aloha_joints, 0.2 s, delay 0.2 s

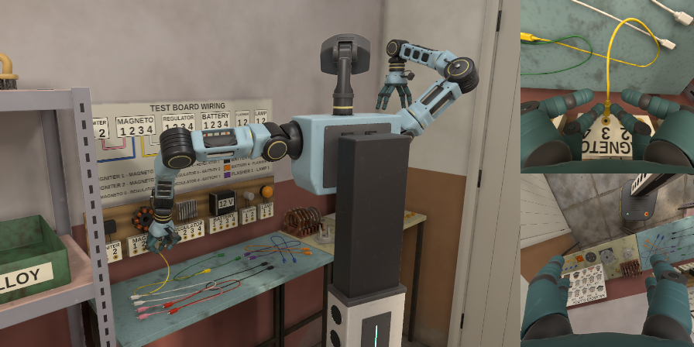R joints 32 140 -4 106 143 -108 -82, 266 -392 625, 0 0 -100, 0 100 0, 112, tips 19 -66 131, 19 66 131, -19 66 131, -19 -66 131. L joints 23 93 -64 95 79 -36 -59, 369 548 123, 24 9 -97, -35 94 0, 29, tips 19 23 109, 19 -23 109, -19 -11 133, -19 11 133. Torso joints 852. Base. Camera -946 686 692, 90 -37 -22, -38 -93 -1
[0.397, 1.628, -1.114, 1.661, 1.384, -0.620, -1.030, 0.26, 0.019, 0.023, 0.109, 0.019, -0.023, 0.109, -0.019, -0.011, 0.133, -0.019, 0.011, 0.133, 0.566, 2.443, -0.067, 1.848, 2.492, -1.879, -1.437, 1.00, 0.019, -0.066, 0.131, 0.019, 0.066, 0.131, -0.019, 0.066, 0.131, -0.019, -0.066, 0.131, 0.852, 0.000, 0.000, 0.000]

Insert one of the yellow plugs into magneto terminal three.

[0.423, 1.578, -1.081, 1.586, 1.443, -0.687, -1.127, 0.27, 0.019, 0.023, 0.109, 0.019, -0.024, 0.109, -0.019, 0.007, 0.125, -0.019, -0.006, 0.125, 0.565, 2.443, -0.067, 1.848, 2.492, -1.878, -1.437, 1.00, 0.019, -0.066, 0.131, 0.019, 0.066, 0.131, -0.019, 0.066, 0.131, -0.019, -0.066, 0.131, 0.852, 0.000, 0.000, 0.000]
